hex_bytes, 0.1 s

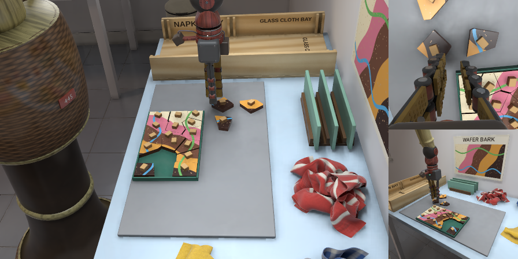R -8 693 983, 0 100 -1, -13 -1 -99, 22. Camera 768, -6 64 77, 100 9 0

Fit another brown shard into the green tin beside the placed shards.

8477AE8157F180973DD5E
